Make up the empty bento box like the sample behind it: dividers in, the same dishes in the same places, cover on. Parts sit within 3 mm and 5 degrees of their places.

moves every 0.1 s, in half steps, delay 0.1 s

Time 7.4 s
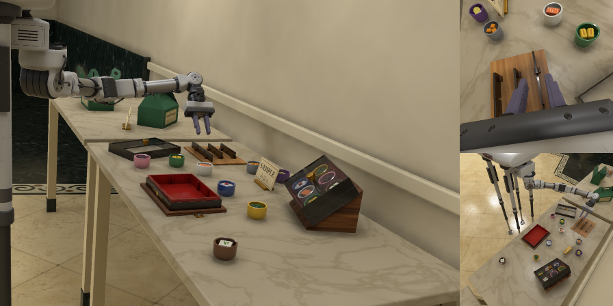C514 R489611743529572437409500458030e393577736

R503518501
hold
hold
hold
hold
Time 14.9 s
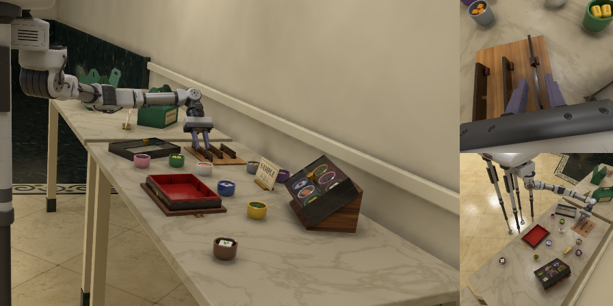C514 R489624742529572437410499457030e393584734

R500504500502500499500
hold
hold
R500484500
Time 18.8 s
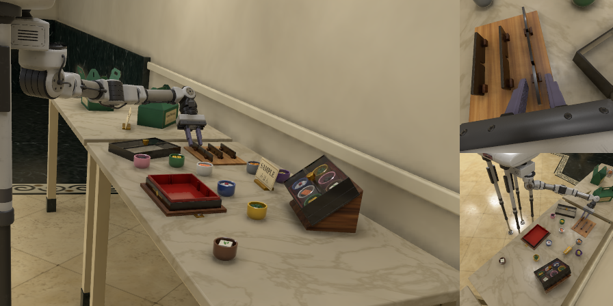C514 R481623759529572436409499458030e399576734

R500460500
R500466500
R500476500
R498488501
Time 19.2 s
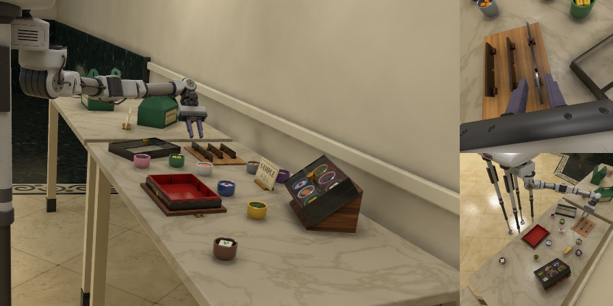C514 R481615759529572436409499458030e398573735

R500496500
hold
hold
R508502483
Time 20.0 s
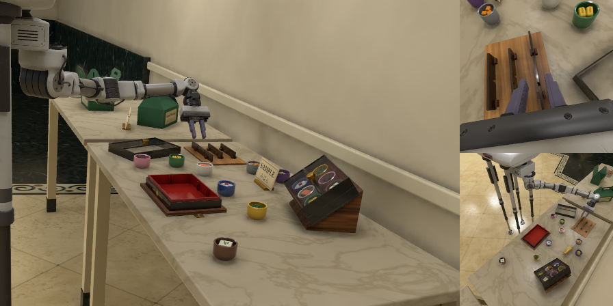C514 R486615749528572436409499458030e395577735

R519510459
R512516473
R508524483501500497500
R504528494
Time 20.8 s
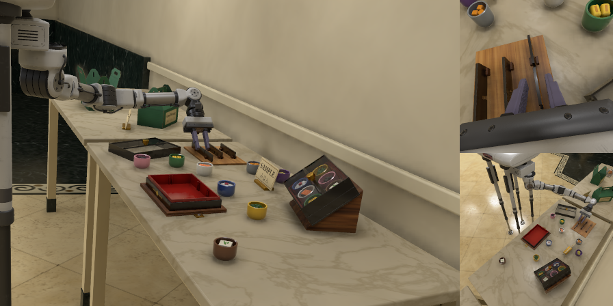C514 R489625742529572437409500458030e394584734

hold
hold
R500500500500500500470
hold
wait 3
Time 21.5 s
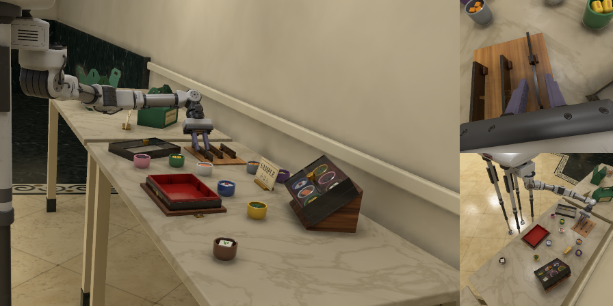C514 R489625742529572437409500458019e394584734

hold
hold
hold
R500496500
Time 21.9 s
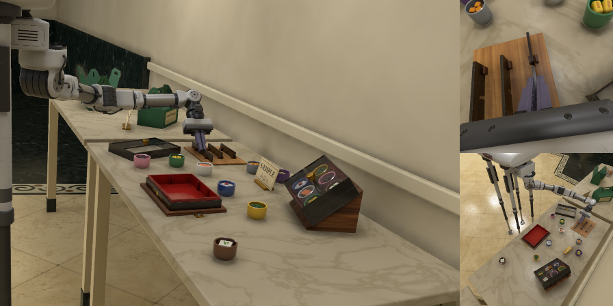C514 R489625742529572437409500458004e394584734

R500476500
R499454498
R497436484
R498432464
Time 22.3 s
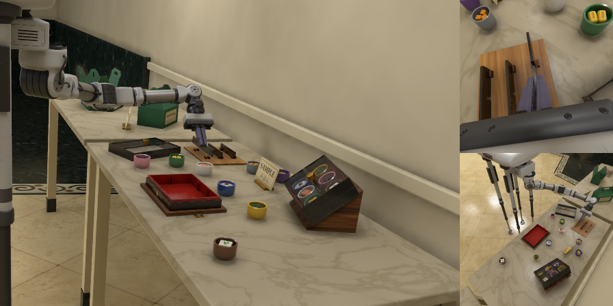C514 R489616741529572437409500458004e392581735

R497450432
R496476404
R492494390
R491498388
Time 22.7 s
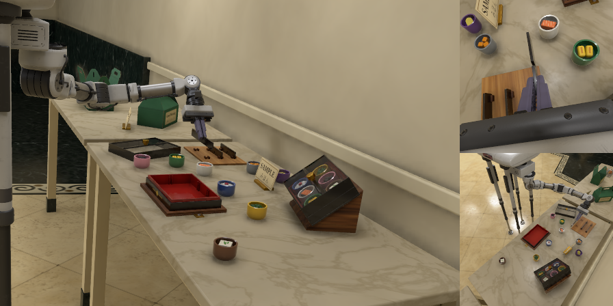C514 R488609723529572437409500458004e384584736

R493500388e471520499
R495502387
R493502388500498500500
R493500388
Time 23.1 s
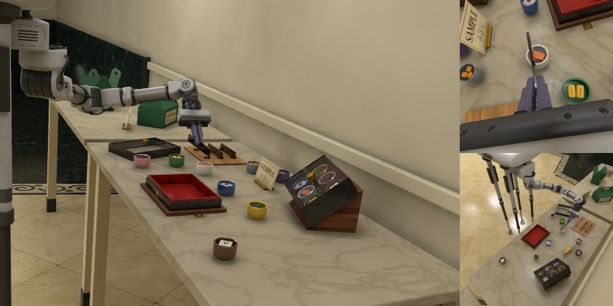C514 R486610698529572437409500458004e380588736

R493500388
R493500388
R493500388
R493500388
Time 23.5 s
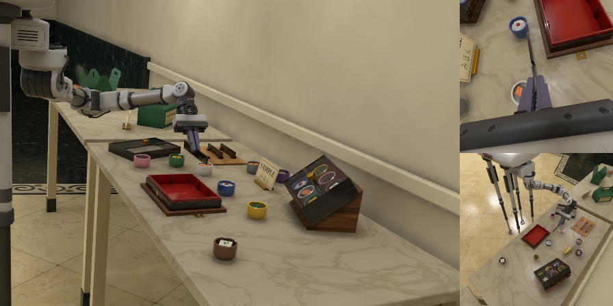C514 R484610674530572437410500457004e382590735

R494500389
R494498389
R492500390
R491500388e549504483
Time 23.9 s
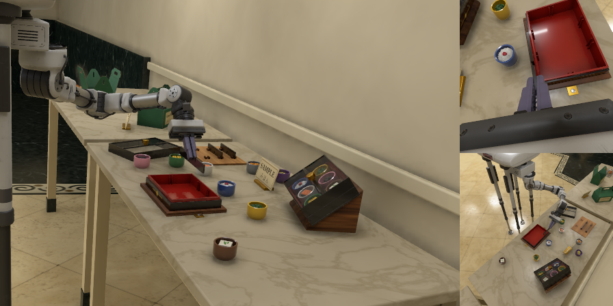C514 R483610649529572437409500457004e391589733

R493500392
R495502398498498501500
R494508411
R495512428
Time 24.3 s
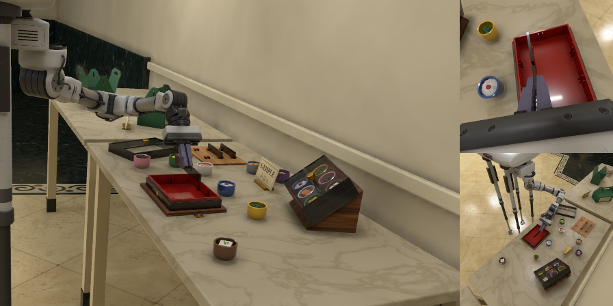C514 R481610627530572437410499457004e403589728

R497516451
R499518472
R500514489
hold
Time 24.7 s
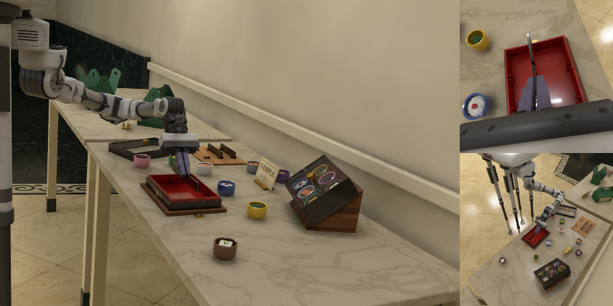C514 R480614620530572437410499457004e407591725

hold
R500500500
hold
R497502497
R497506497
R497510497
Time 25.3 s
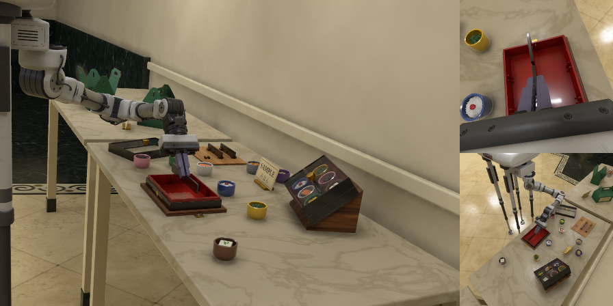C514 R480614619530572437410499457004e407591725

R499512498
R500514500
R500520500
R500530500
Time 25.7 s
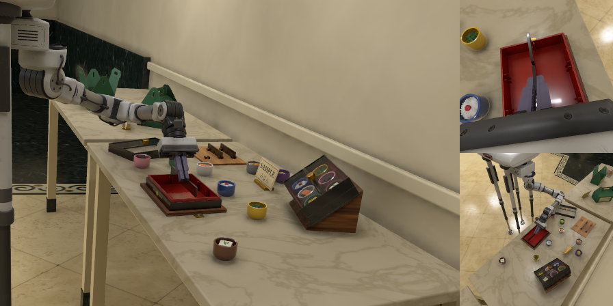C514 R480617619530572437410499457004e406593725

R500534500
R500530500
R500522500
R498512501
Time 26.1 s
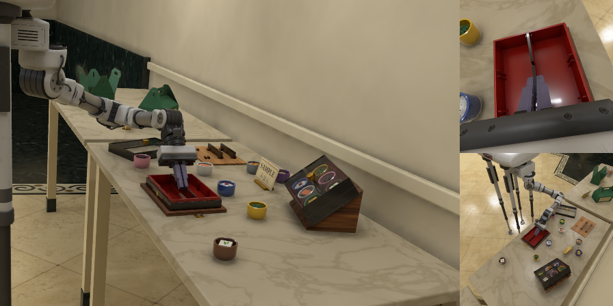C514 R480624619530572437410499457004e404596725

R498504501
R500502500
hold
R500502500500500500526
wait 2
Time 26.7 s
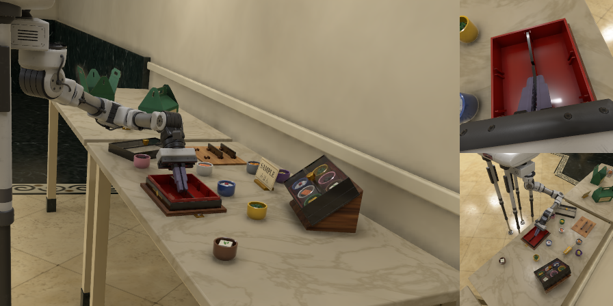C514 R480625619530572437410500457004e404596725

hold
hold
hold
R500496500
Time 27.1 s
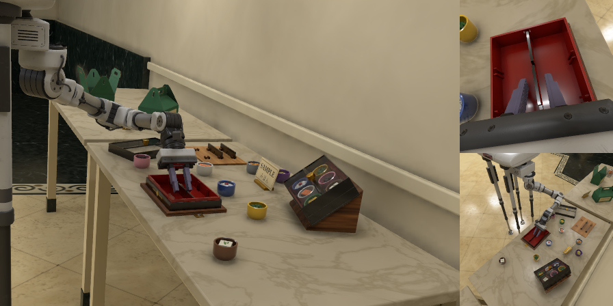C514 R480625619530572437410500457030e404596725

R500476500
R501454502500498500500
R504442514500492500500
R507442527500482500500e493480514
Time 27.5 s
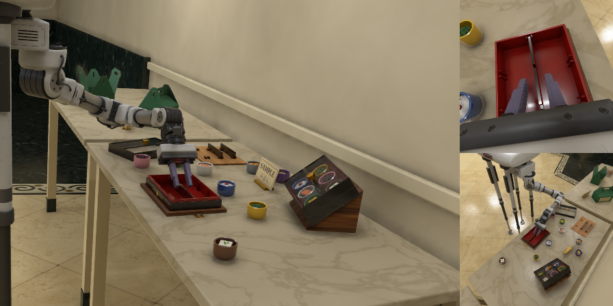C514 R480618620531572438410500456030e405592726

R510462544500472500500
R514486553499464498500
R515498559499462498500
R515500559500462500500
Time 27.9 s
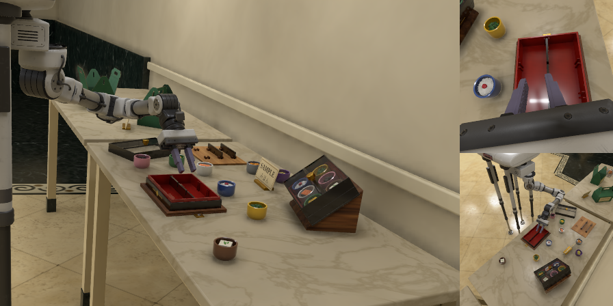C514 R482612630544571446423500437030e399591729

R515500559500462500500
R513500562500460500500
R513500562500460500500
R513500562500462500500
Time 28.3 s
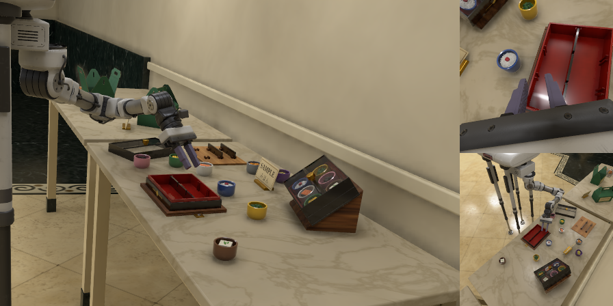C514 R485611643558571461444499417030e392593731

R513502562502462499500
R511500561502462499500
R511500561500460500500
R512500562500460500500
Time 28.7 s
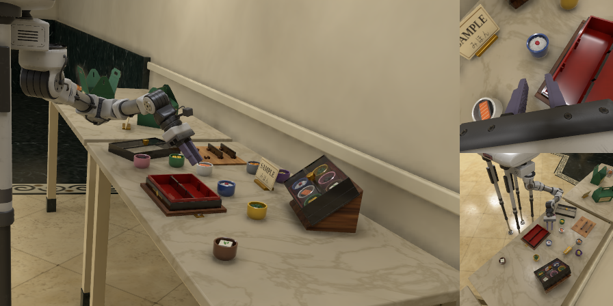C514 R488611656567571479470500405030e388595731

R512500562500462500500
R510500563500462500500
R507500562500460500500
R507500562500460500500
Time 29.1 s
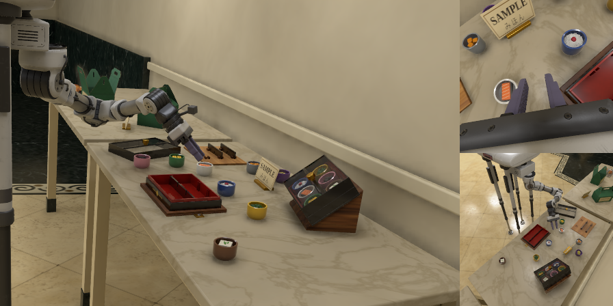C514 R491612670570571499499499400030e387597731

R509500561502462499500
R509500561503462501500
R507500562500462500500
R506500560500462500500
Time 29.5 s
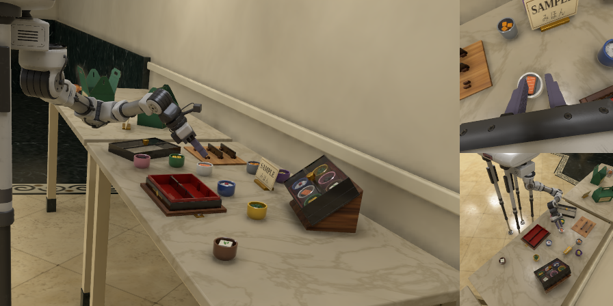C514 R492611683567572519528500404030e389598730

R505500561500460500500
R505500561500460500500e519478503
R506500560500462500500e520448515
R505500561502462499500e521434519
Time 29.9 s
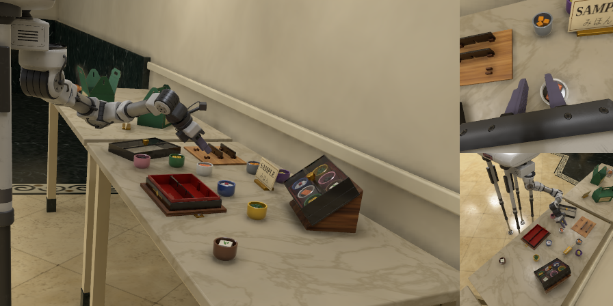C514 R494612697559572538555499416030e393593731

R505500561503462501500e522432517
R504500559500462500500e523432512
R504500559500462500500e522430510
R502500560500460500500e528434503
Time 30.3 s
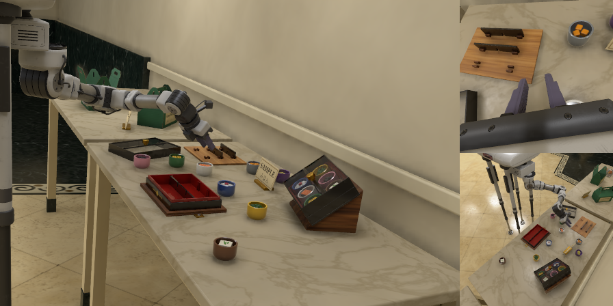C514 R495612710546571553576499435030e397578734

R503500558500460500500e527434502
R503500558500462500500e527438497
R501498558500462500500e529440492
R501498558500462500500e528444490
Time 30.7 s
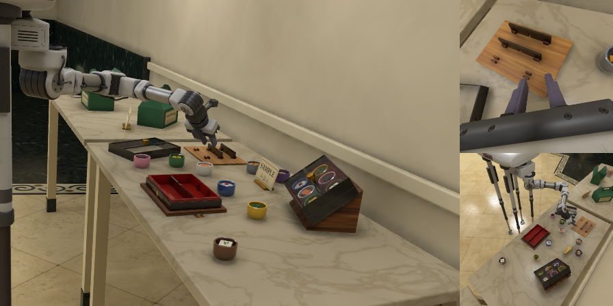C514 R496612723528571564592500460030e403564733

R503500558500462500500e528468488
R502500556500462500500e529480487
R502500556500462500500
R502498556500462500500
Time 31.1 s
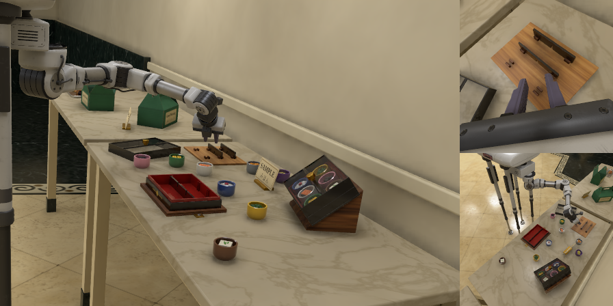C514 R496612735508571570599499489030e409559730

R501500554500462500500
R501500554500462500500
R503502553501462502500e540494476
R502502549503464501500
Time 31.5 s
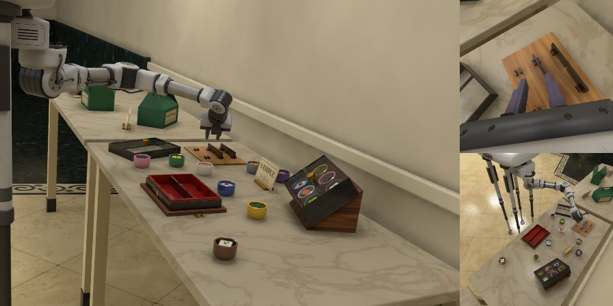C514 R497612747488572569598500518030e417560726

R502504540502470499500
R502510534500476500500
R501516523500482500500
R500522515502490499500
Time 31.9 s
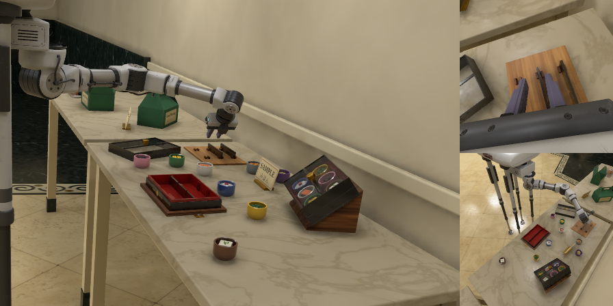C514 R497613756473571565592500539030e424561721

R499514509502496499500
hold
hold
hold
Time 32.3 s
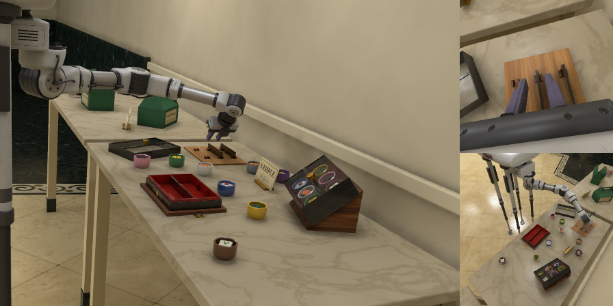C514 R497616757471571564591500542030e424562720

R501510497
R503520497499500498500
R503526497
R502528499
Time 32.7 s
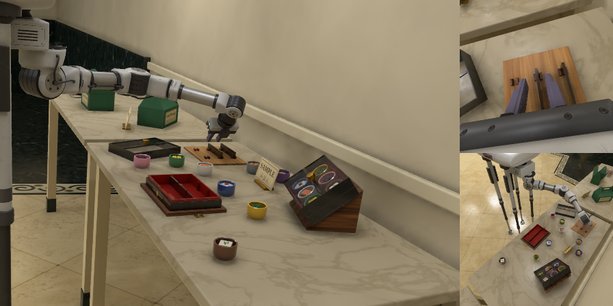C514 R497618757471571564591499542030e424564720

R502526499
R500524500
R500518500
R500512500
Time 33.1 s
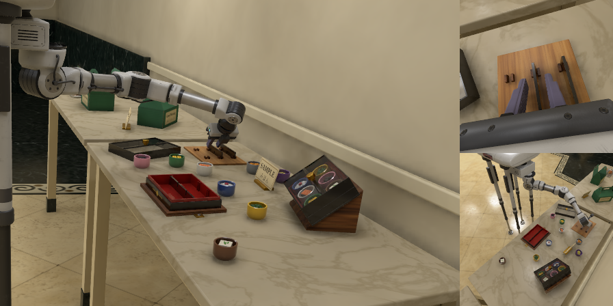C514 R498624757471571564591499542030e425567719

R500506500
hold
hold
hold
hold
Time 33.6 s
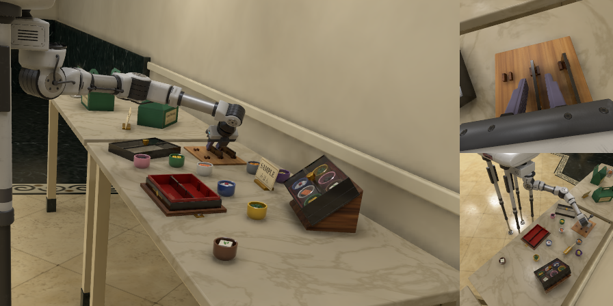C514 R498625757471571564591499542030e425567719

R500500500498500501470
hold
R500500500500500500500
hold
hold
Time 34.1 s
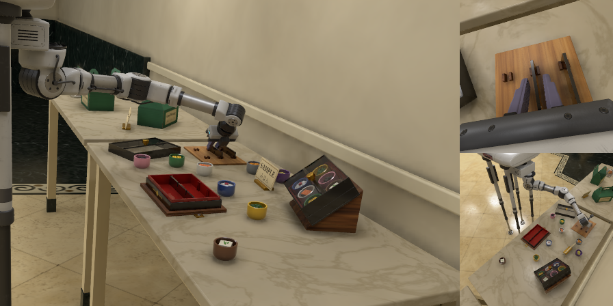C514 R498625757471572564591500542009e425567719

hold
hold
hold
R500488500
R500468500
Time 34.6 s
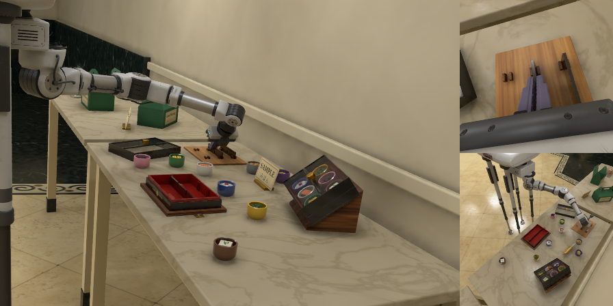C514 R498625757471571564591500542004e425567719

R499446494500502500500
R498434481500506500500
R499438457500514500500
R499460426500524500500
